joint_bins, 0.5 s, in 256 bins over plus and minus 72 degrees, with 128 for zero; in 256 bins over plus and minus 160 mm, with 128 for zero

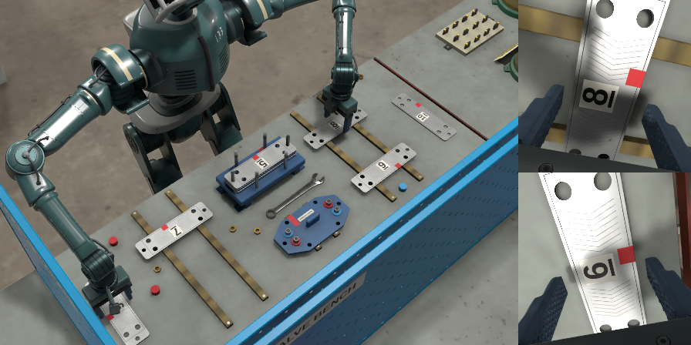R joints 91 78 -119 84 -87 62 7, 396 -525 847, 0 0 -100, -3 -100 0, 76. L joints 72 83 -100 123 72 -68 132, 316 360 856, 0 0 -100, 100 -2 0, 76. Torso joints 427. Base. Camera 1197 -698 2364, -47 39 -80, 64 77 0

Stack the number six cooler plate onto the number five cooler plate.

125 126 129 126 129 125 127 176 128 128 128 128 128 128 128 176 128 128 128 128
